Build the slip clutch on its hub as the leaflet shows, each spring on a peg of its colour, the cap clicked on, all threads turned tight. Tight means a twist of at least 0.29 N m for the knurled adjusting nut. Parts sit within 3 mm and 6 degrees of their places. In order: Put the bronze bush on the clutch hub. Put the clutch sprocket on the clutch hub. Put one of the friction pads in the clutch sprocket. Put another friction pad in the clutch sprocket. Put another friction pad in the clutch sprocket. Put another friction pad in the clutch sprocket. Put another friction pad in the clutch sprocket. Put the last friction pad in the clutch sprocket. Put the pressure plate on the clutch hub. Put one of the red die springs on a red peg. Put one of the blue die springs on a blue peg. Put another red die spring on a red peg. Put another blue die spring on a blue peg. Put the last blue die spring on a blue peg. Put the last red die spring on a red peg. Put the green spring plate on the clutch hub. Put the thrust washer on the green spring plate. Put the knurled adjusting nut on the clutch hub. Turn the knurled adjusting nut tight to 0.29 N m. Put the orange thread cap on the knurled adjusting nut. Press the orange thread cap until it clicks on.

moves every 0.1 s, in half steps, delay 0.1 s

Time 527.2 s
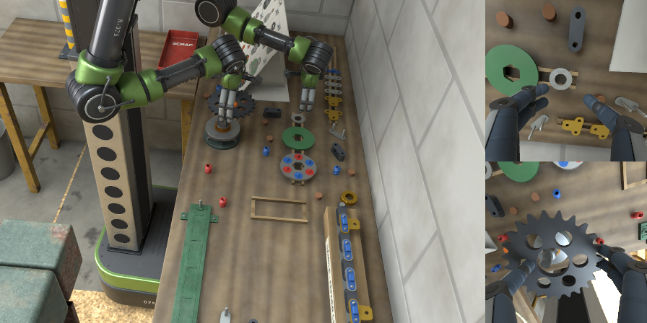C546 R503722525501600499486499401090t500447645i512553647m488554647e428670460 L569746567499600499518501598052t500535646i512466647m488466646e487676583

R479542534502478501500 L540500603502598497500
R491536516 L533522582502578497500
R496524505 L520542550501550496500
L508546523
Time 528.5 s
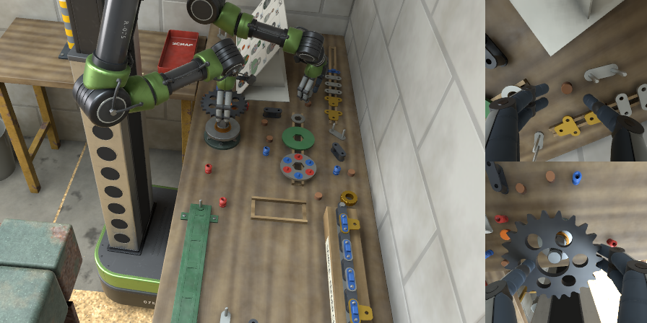C546 R501729530500600500496500400090t500447645i512553647m488554647e431671460 L575752583500600500563500577052t500535646i512466647m488466646e482677588

R498544499 Lt500493500m500511500
R499558502502500501500 Lt500492498i500506499m500506499
R499568502 Lt500497500i500503500m500503500
R499570502 Lt500493498i500506498m500506498
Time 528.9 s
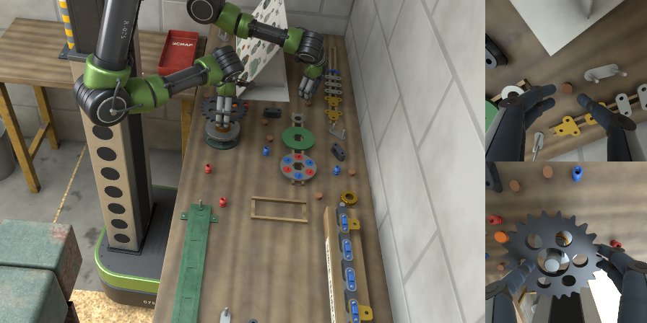C546 R501737529499600500495500400090t500447645i512553647m488554647e432672461 L575752583500600500563500577029t500523645i512478647m488477646e482677588

R497560500 Lt500501501i500501500m500501500
R497546500
R497528500 Li500498501
Lt500501500
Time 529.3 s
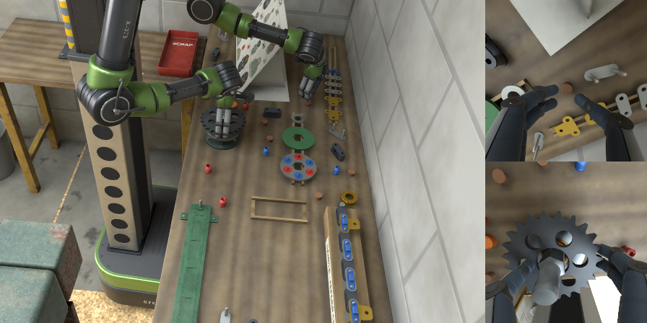C546 R501747530499600500495500400090t500447645i512553647m488554647e433672462 L575752583500600500563500577026t500522646i512480646m488479646e482677588

hold
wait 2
R498498499
R498502499
R498508499500502500500
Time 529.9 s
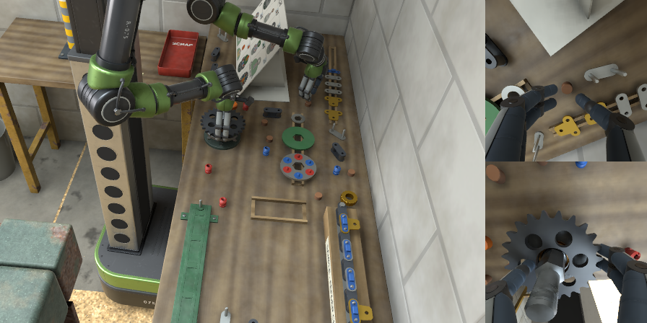C546 R501749529499600500495500400090t500447645i512553647m488554647e433672462 L575752583500600500563500577027t500523645i512479647m488479646e482677588

R497510500
R497510500
R497508500
R497508500
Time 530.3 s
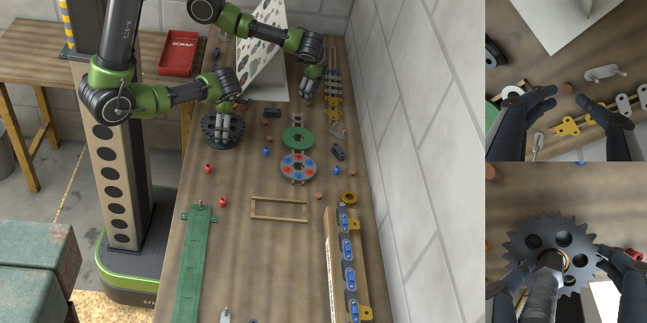C546 R501751529499600500494500400090t500447645i512553647m488554647e433672462 L575752583500600500563500577027t500523645i512479647m488479646e482677588

hold
R497496500
hold
hold
